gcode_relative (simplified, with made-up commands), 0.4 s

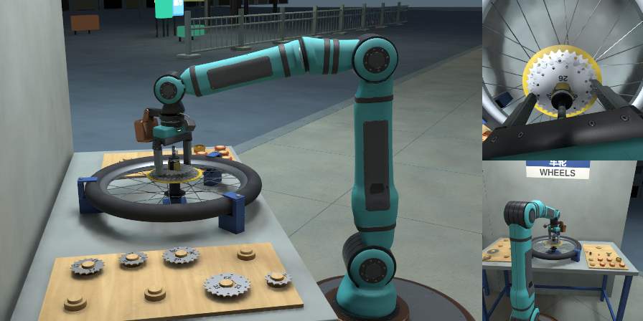R 602 -185 124, -1 0 -100, 80 60 0, 106. Camera 884 1357 601, -29 -92 -28, -95 30 0

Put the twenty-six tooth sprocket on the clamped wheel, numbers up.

G91 G1 X0.0 Y0.0 Z0.0 A-0.1 B-0.2 C0.0 S97.0
